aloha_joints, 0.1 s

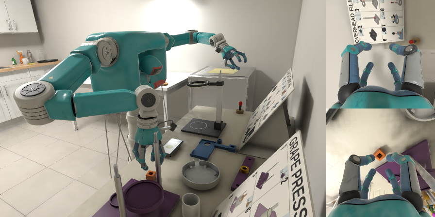R joints 3 72 -15 125 -116 92 -54, 302 -437 62, 0 -8 -100, 4 -100 8, 38, tips 0 -26 123, 26 0 123, 0 26 123, -26 0 123. L joints 57 86 -55 121 -106 34 -99, 514 266 272, 65 -48 -59, -76 -49 -43, 56, tips 0 34 123, 35 0 123, 0 -35 123, -35 0 123. Torso joints 455. Base. Camera 579 -917 441, -39 86 -34, 92 39 -6
[0.995, 1.496, -0.968, 2.119, -1.857, 0.585, -1.728, 0.44, 0.000, 0.034, 0.123, 0.035, 0.000, 0.123, 0.000, -0.035, 0.123, -0.035, 0.000, 0.123, 0.046, 1.265, -0.270, 2.177, -2.020, 1.601, -0.944, 0.30, 0.000, -0.026, 0.123, 0.026, 0.000, 0.123, 0.000, 0.026, 0.123, -0.026, 0.000, 0.123, 0.455, 0.000, 0.000, 0.000]

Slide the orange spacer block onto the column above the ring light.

[0.997, 1.497, -0.967, 2.119, -1.853, 0.587, -1.729, 0.44, 0.000, 0.034, 0.123, 0.035, 0.000, 0.123, 0.000, -0.035, 0.123, -0.035, 0.000, 0.123, 0.048, 1.256, -0.281, 2.170, -2.030, 1.600, -0.948, 0.30, 0.000, -0.025, 0.123, 0.026, 0.000, 0.123, 0.000, 0.026, 0.123, -0.026, 0.000, 0.123, 0.454, 0.000, 0.000, 0.000]
